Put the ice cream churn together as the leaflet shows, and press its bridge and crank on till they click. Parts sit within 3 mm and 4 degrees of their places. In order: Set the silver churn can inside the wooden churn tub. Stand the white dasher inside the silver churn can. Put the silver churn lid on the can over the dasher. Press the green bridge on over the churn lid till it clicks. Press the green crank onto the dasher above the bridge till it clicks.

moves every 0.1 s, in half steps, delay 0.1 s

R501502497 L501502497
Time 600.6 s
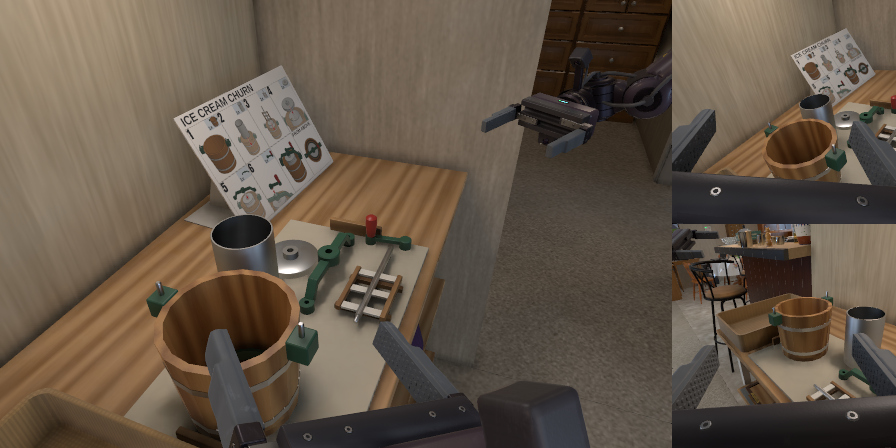C535 R568579418419507442442500581110e662511422 L494561303457507590585536538110e583600227

R487500495501502497500
R462498493502506495500
R436500489502510490500
R416504485503514488500
R405508483503518483500
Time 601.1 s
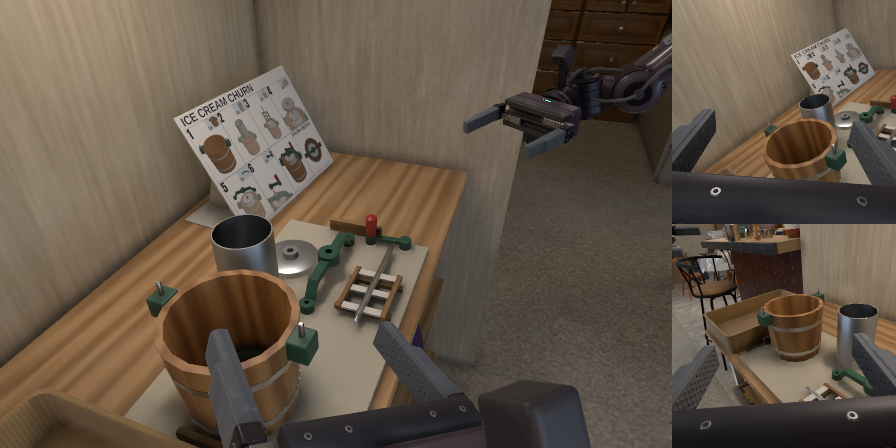C535 R557579417416512447447502585110e660510423 L494561303457507590585536538110e583600227

R400512483504522480500
R401516485504522480500
R401516485506522480500
R401518485505524478500
R402522487505526478500
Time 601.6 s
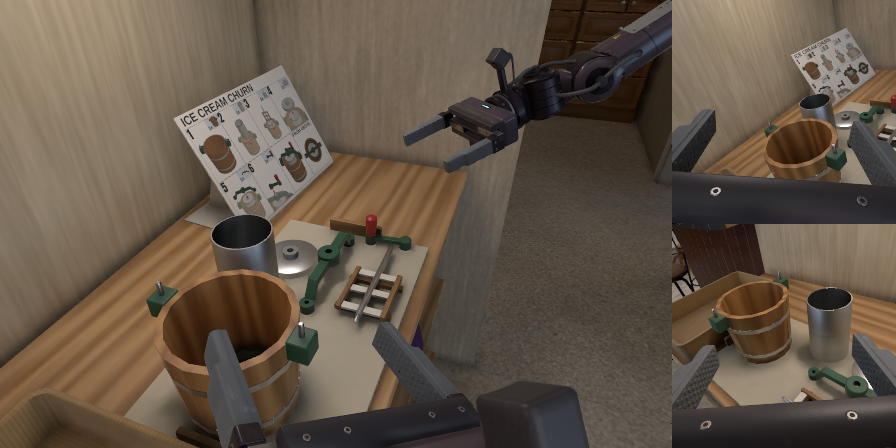C535 R529583413411529464465507593110e654516430 L494561303457507590585536538110e583600227

R402524487505526478500
R405526488505526478500
R405526488505526478500
R406528490507524477500
R406530490505524478500e372596513
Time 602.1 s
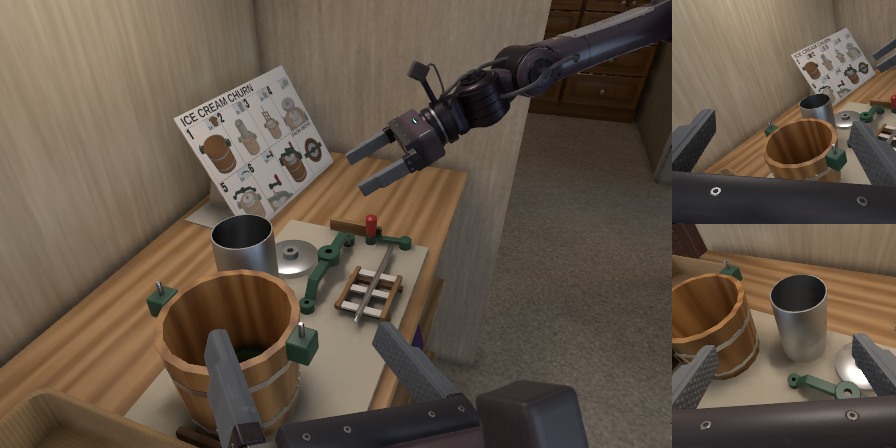C535 R502590410414549487489508599110e636538442 L494561303457507590585536538110e583600227

R407532487505524478500e362580500
R408534486506522480500e357564485
R411540487504522480500
R418544488503520483500
R428546491504516485500
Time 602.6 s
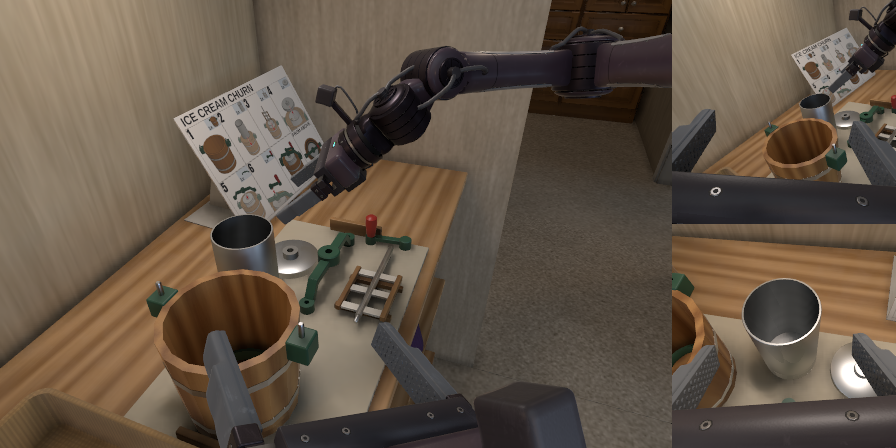C535 R476599407424565506511503599110e600559440 L494561302457507590585536538110e583600227

R447544495503512488500
R469538499501510493500
R486526502501506497500
hold
hold
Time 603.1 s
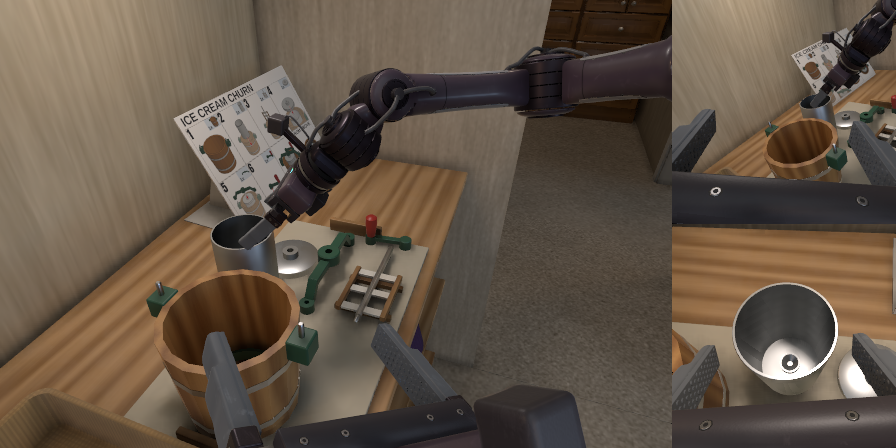C535 R465609406430571514520500598110e583564433 L494561302457507590585536538110e584600227

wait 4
R503502501
hold
hold
R500504500
R484520503
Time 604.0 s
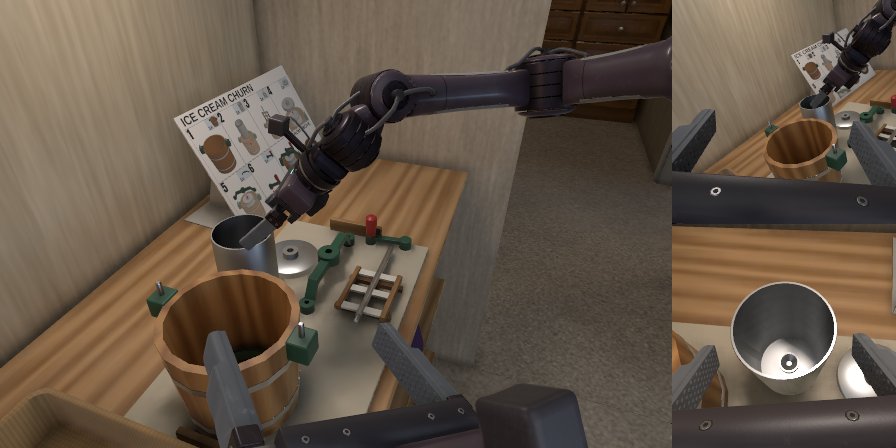C535 R466609407430570514520500598110e583564433 L494561302457507590585536538110e584600227

R468536506
R461544506
R461542506500500500500
R466536507
R474528505
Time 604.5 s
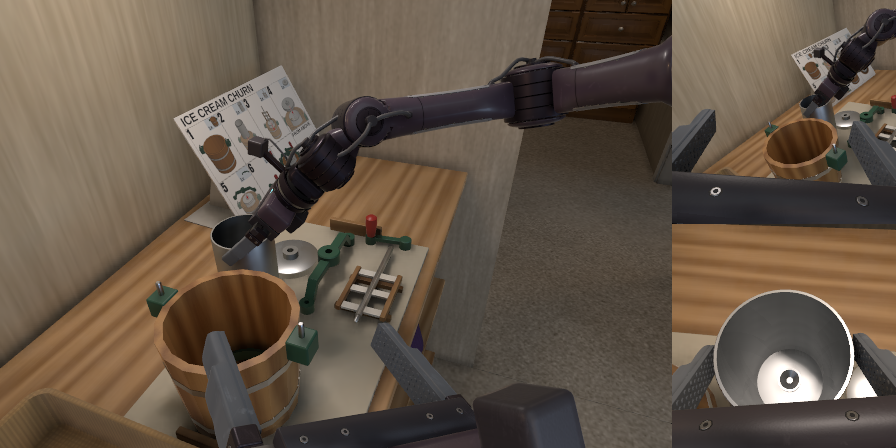C535 R456619408431571514520500598110e577567429 L494561302457507590585536538110e584600227

R488516503
hold
R502502499
R502502499500500500460
R502500499500500500460
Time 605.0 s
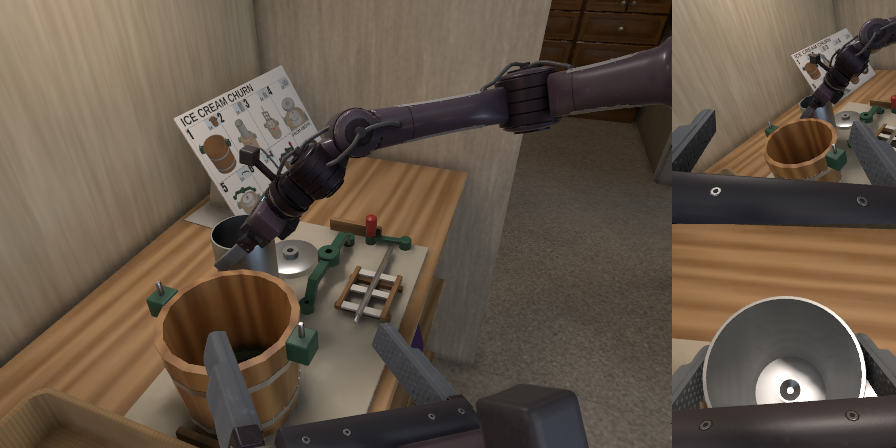C535 R453622409431571514520500598110e574567426 L494561302457507590585536538110e584600227

R502500499500500500460
hold
R503500501500500500460
R502500499500500500490
R502500499500500500490
R502500499500500500490
hold
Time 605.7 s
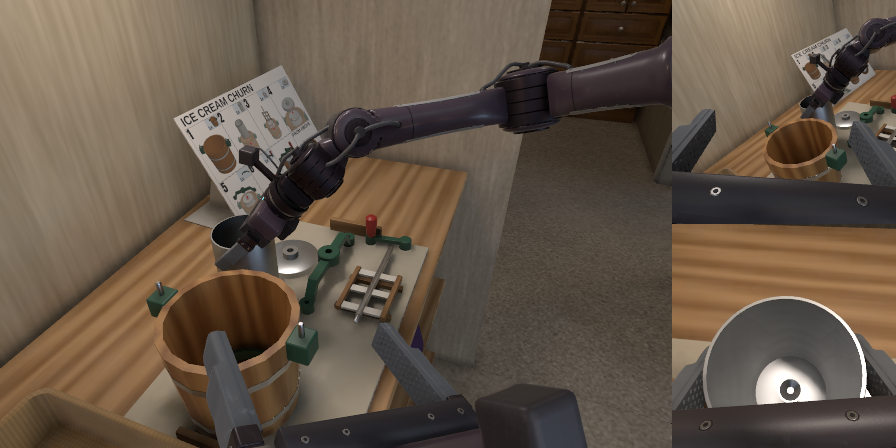C535 R453622409431571514520500598103e574567426 L494561302457507590585536538110e584600227

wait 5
R504500498
hold
hold
R502472499
R502440499
R502410499500496500500
R503396497500490500500
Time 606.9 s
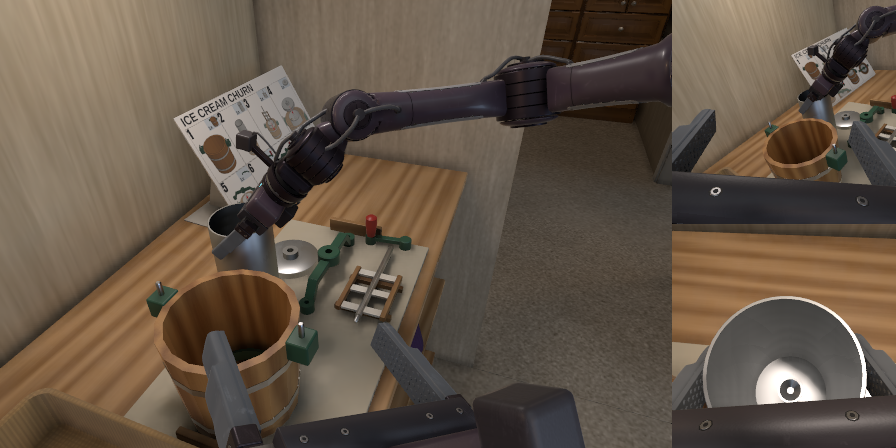C535 R453613409431571514519500598103e574566427 L494561302457507590585536538110e584600227

R502386499501488502500
R501386497501488502500
R502388495500488500500
R503390483500488500500
R505404456501488502500
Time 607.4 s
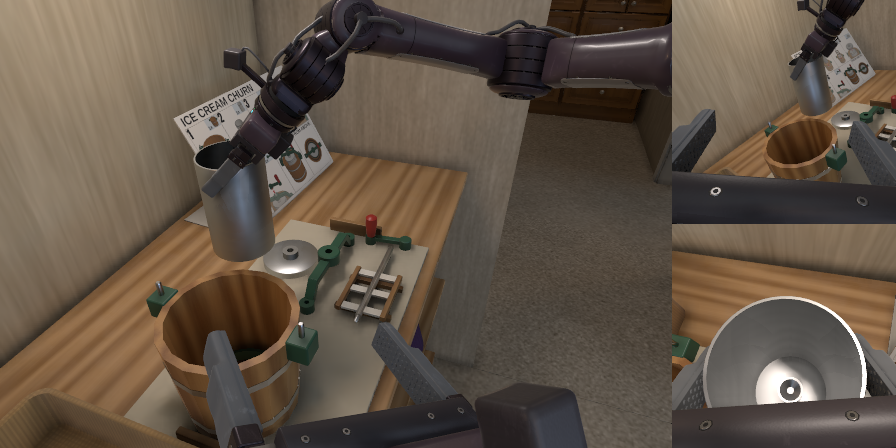C535 R453583408430571506508500600103e571555429 L494561302457507590585536538110e584600227

R507422427501486502500
R508444405500486500500
R509464393500486500500
R511482388500486500500
R512494389500486500500
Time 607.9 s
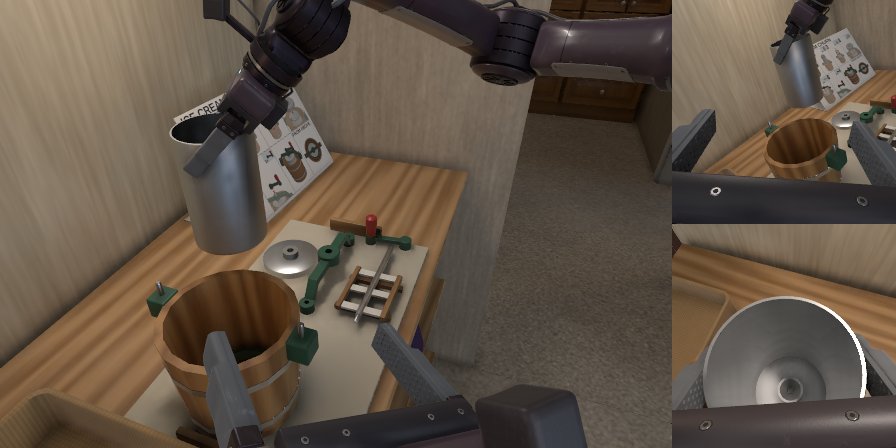C535 R455567384430571497495500600103e562547424 L494561302457507590585536538110e584600227

R512506394500488500500
R512514405498490501500
R510520430498492501500
R507524457
R505514482
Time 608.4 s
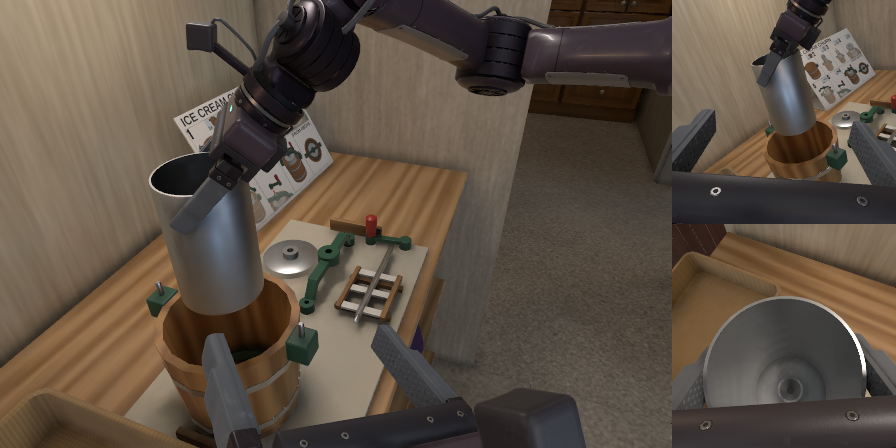C535 R457570359430571490486500599103e555548415 L494561302457507590585536538110e584600227

hold
hold
hold
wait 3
R505500502
hold
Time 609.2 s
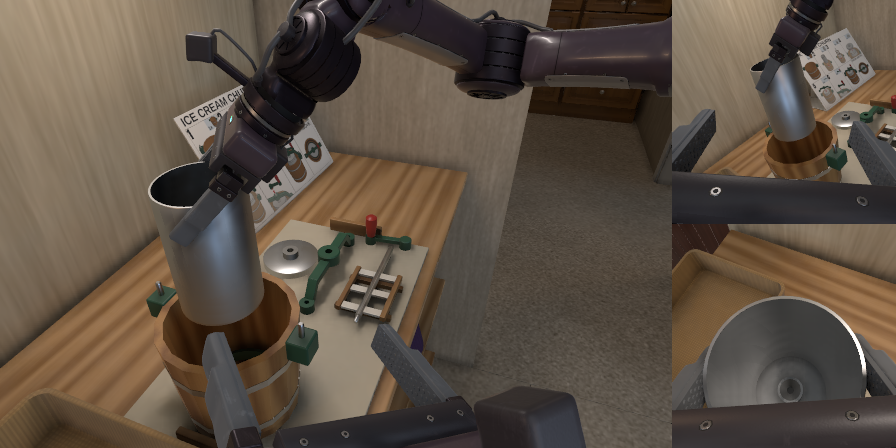C535 R457572358430571490486500599103e554549415 L494561302457507590585536538110e584600227

hold
R503500503
hold
R503514503501500502500
R503538503
R505566502
R503586503
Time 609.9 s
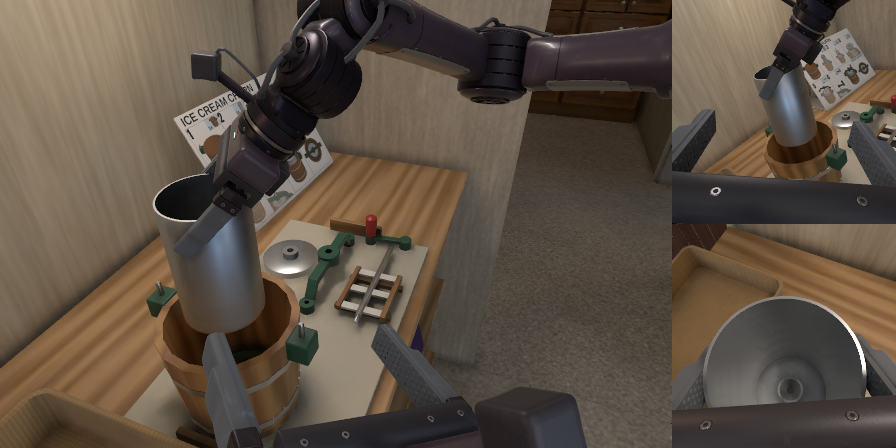C535 R457577359430571490486500599103e556551415 L494561302457507590585536538110e584600227

R503600503
R503604503
R505600502
R503588503
R503572501
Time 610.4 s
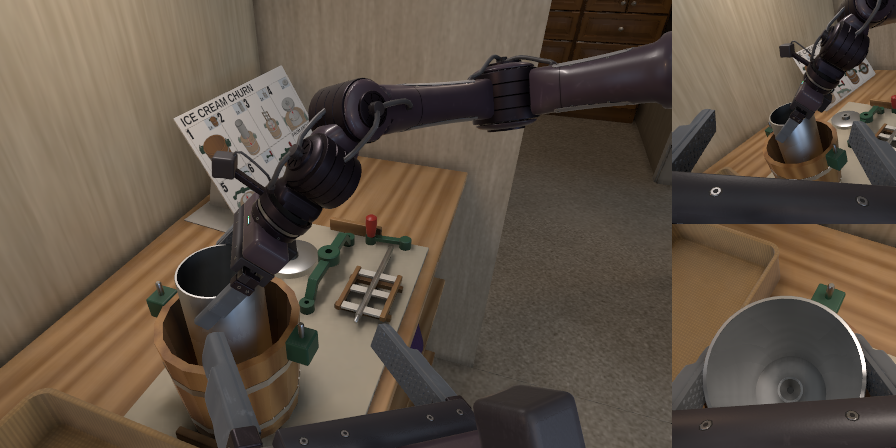C535 R457602359430571490486500599103e562563418 L494561302457507590585536538110e584600227

R504554500
R504540500
R503532501
R503524501
R503512503
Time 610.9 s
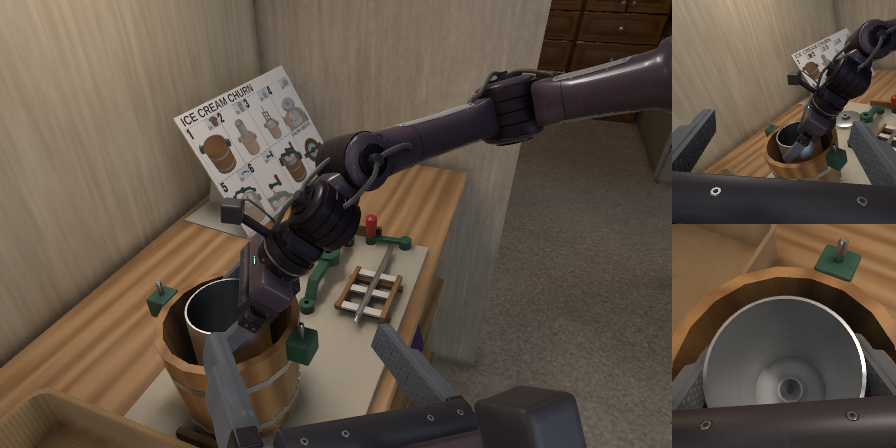C535 R457618359430571490485500599103e564568417 L494561302457507590585536538110e584600227

R503502501501500502500
hold
hold
R501502502501500502510
hold
hold
